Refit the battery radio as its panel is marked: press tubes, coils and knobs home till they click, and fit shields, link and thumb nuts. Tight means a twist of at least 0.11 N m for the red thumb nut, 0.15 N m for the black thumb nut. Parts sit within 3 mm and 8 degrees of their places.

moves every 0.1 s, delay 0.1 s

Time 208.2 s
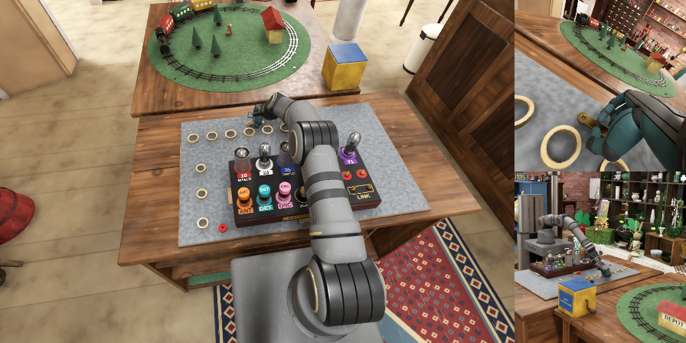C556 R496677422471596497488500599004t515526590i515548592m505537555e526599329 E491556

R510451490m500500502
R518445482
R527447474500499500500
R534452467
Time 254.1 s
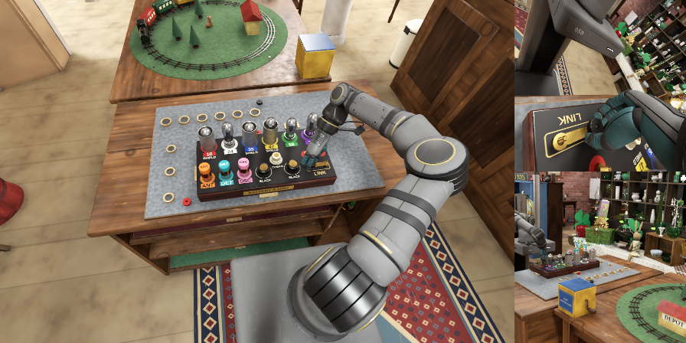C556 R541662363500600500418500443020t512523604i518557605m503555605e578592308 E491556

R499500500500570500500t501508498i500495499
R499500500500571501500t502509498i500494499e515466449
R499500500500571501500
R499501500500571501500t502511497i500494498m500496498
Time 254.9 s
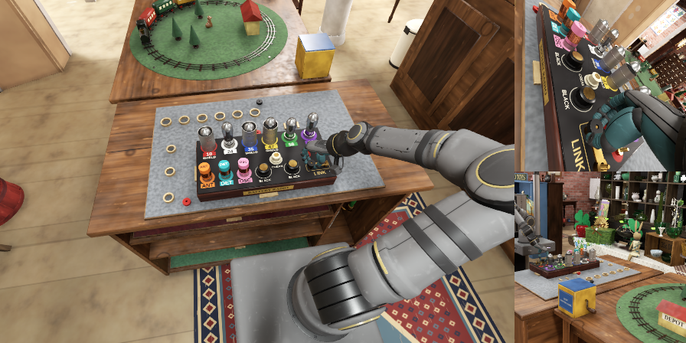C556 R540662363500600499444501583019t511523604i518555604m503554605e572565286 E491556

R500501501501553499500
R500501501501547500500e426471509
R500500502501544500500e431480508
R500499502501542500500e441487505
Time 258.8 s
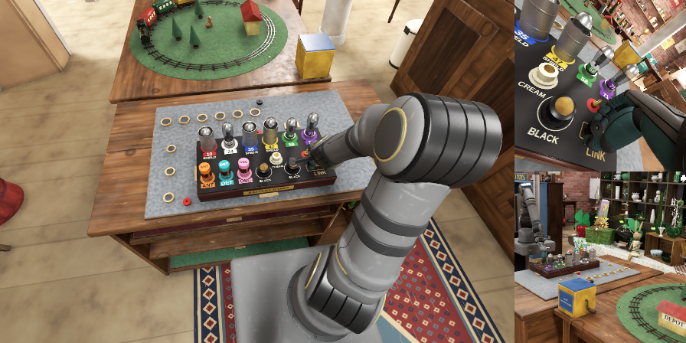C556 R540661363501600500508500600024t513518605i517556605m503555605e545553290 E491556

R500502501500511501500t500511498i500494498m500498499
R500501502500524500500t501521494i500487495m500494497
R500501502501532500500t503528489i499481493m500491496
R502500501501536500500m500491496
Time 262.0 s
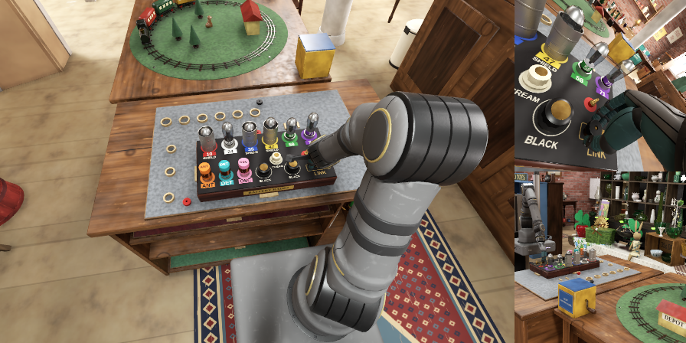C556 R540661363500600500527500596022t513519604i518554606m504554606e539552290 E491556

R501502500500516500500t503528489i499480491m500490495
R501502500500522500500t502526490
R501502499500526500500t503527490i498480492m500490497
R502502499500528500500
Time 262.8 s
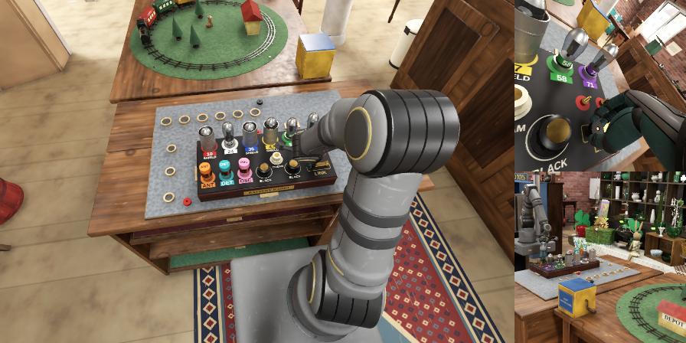C556 R540661363500600501569500573016t506523603i518550605m503554606e535554295 E491556

R503502496500528500500
R503502496500521500500
R503502496499513500500t514527489
hold
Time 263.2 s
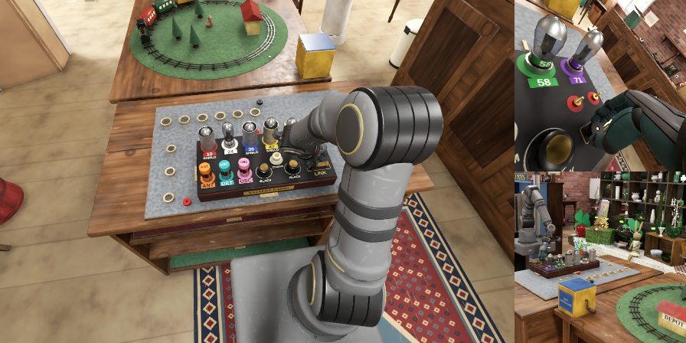C556 R540661363500600501586500552016t506524603i519550605m504555606e534556298 E491556

hold
Rt516527489i497482492
hold
Rt510516496i499489496m500493497
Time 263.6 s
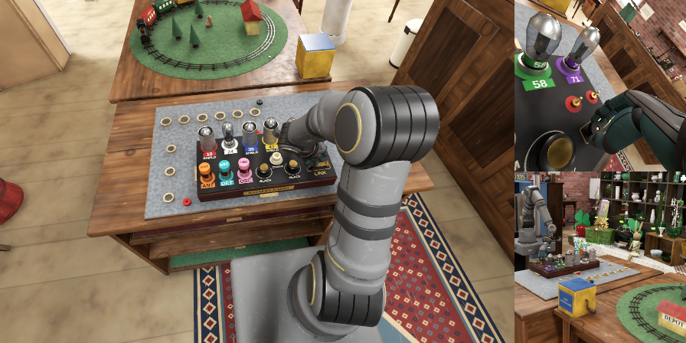C556 R540661363500600500587500550017t507523603i516551605m504554605e534556298 E491556

R503502495500501500500t495501499i503497499m500499500
R502500495500500500500t490493501i503501500m501502500
Rt490494500i501502500m501502500
R502500497t490496500i501502500m500502500
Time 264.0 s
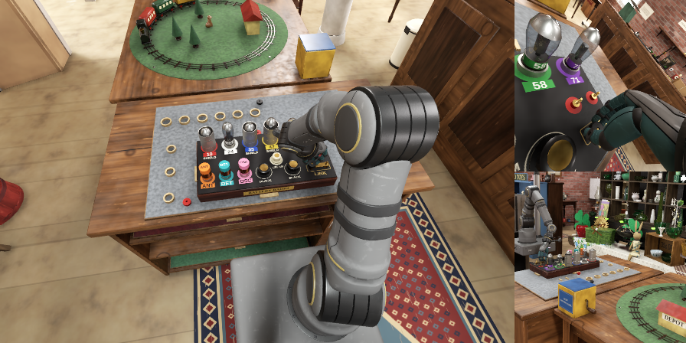C556 R540661363500600501587500549019t514522604i518552605m504556606e534556298 E491556

R502500498t494498499i501502500m500503500
R499492498500498500500t496495500i501506500m500505500
R493475498500493500500t501493501i500511500m500507500
R481461495500489500500t504495501i499510500
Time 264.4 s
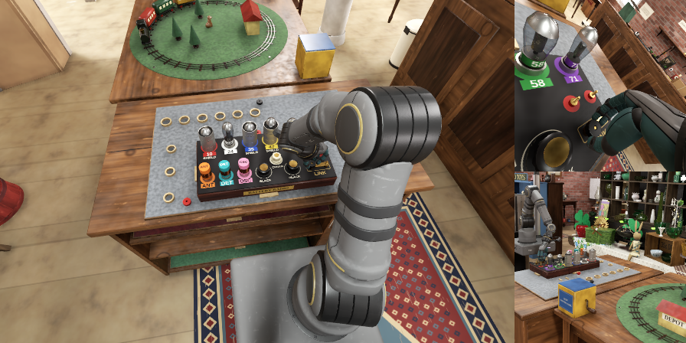C556 R540659362500600500587500550028t507518603i520557605m504560606e533554296 E491556

R464458491500486500500t505498501i498505500
R449466487500485500500
R438478485500484500500t502500500i499499500
R433489483499484500500
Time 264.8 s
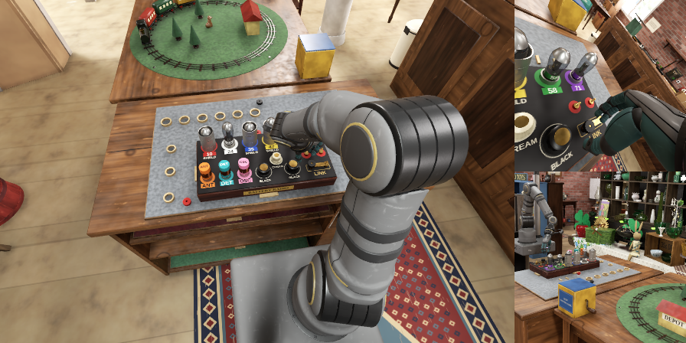C556 R528646360500600501578500563037t512515605i518565605m504564606e530550284 E491556

R431496482499483500500t501500500
R430499482499483500500
R429500482500483500500
R429500482500484500500
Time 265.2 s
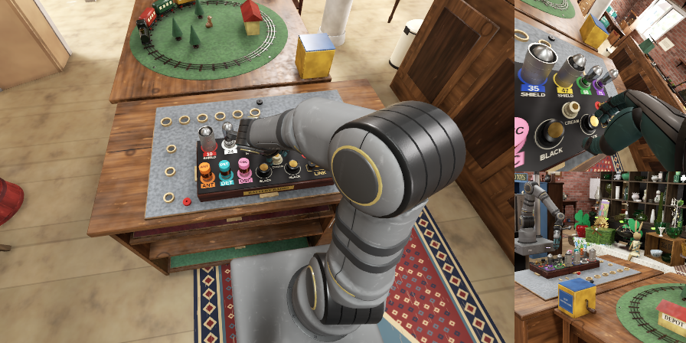C556 R506644354500600500565500576037t512515605i518564605m504564606e527550283 E491556

R429500482500484500500
R430500482500484501500
R430500482500484501500
R430501482500484501500
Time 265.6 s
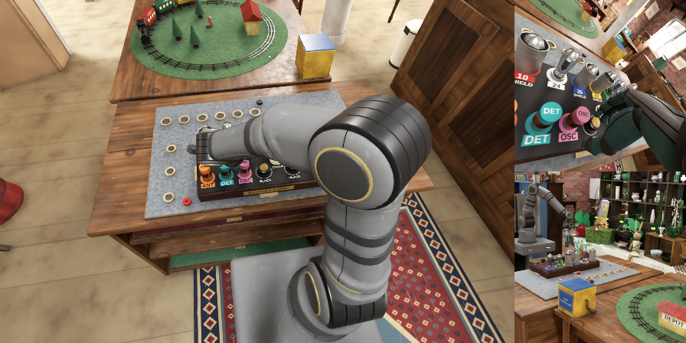C556 R483644348501600500549499587037t513515605i518564605m504564606e522552287 E491556

R430503482500484501500
R431509482500483500500
R434519483500483500500
R441532485500483501500
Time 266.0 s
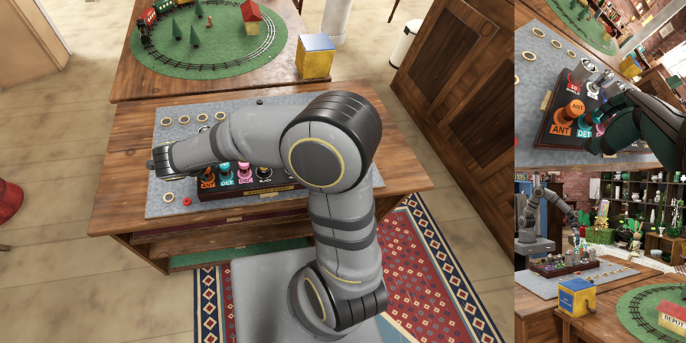C556 R459645342500600500533499595037t513515605i518564605m504564606e514557295 E491556

R453546488500484501500
R468554492500486501500
R483555496500489501500
R493545498
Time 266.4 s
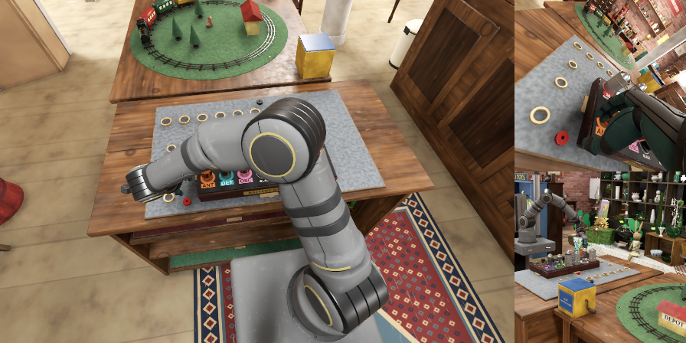C556 R444659338501600500516500599037t513515605i518564605m504564606e504566302 E491556

R499528499
hold
R501505500
hold
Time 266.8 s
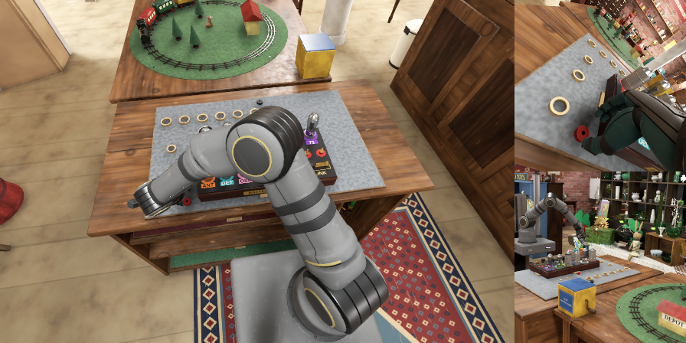C556 R443668337500600500512500599037t513515605i518564605m504564606e501570304 E491556

hold
hold
hold
R501500501
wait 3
R500512501
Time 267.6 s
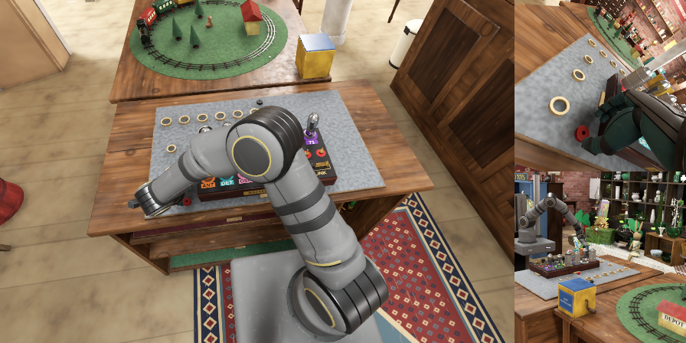C556 R443668337500600500512500599037t513515605i518564605m504564606e501570304 E491556

R501522500499499499500t500503500i500497500m500496500
R501527500t500505500i500494500m500494500
R501525500t500505500
R501516500t500505500i500494500m499494500
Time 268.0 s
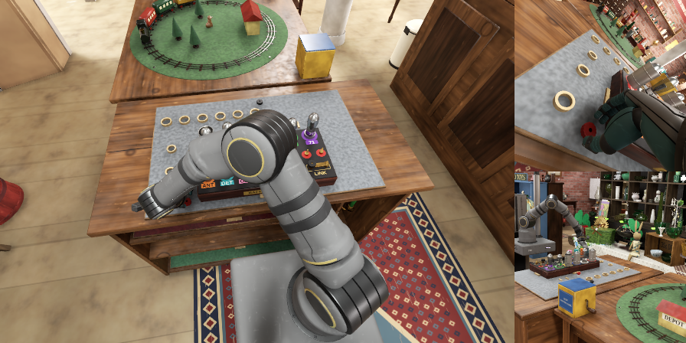C556 R443675337501600499511500599028t513518605i518559606m504559606e498574306 E491556

Rt500504500i500494500m499494500
Rt500505500i500494500m500494500
Rt500500499m500494500
Rt500501499i500498499m500498499
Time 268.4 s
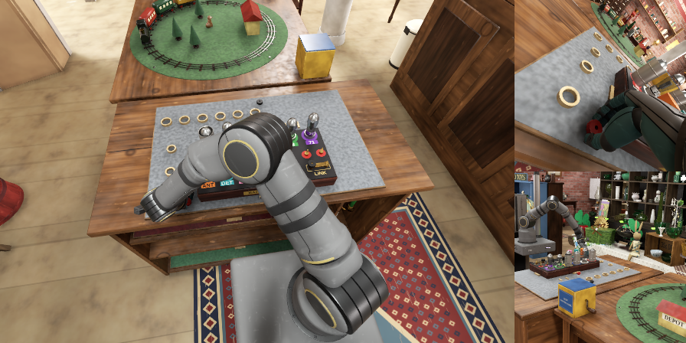C556 R443676337501600500511500599021t513520605i518554606m503553606e498575306 E491556

Rt500506499i500496499
R501494501t501512498i500495498m500499499
R501479501t501512498i500494499m500498499
R504463503i499493498m500496499
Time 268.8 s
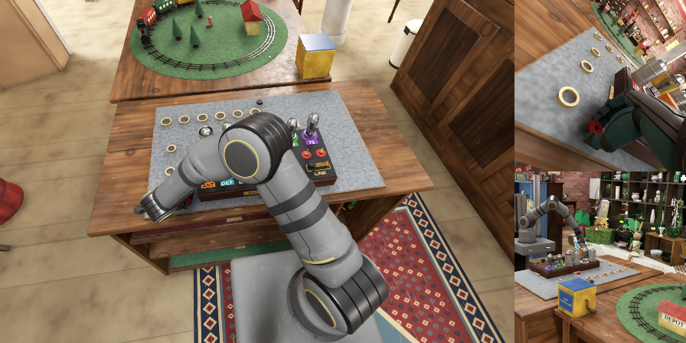C556 R443674338501600500511500599019t513522604i518554606m503553605e499573306 E491556

R507449506
R512443510
R517442514
R521446518500500500500
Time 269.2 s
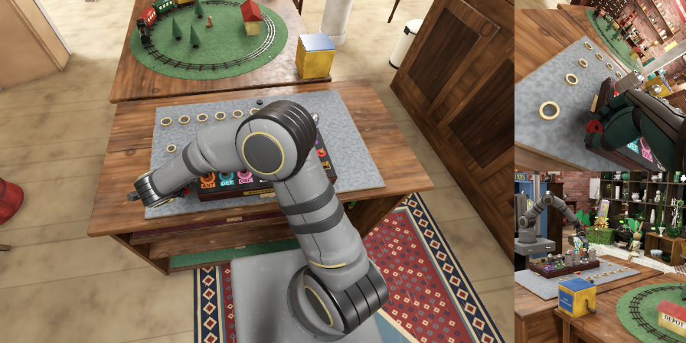C556 R446657340500600500511500599019t513522605i517554606m503553606e507563301 E491556

R525453521
R522465518
R515480512
hold
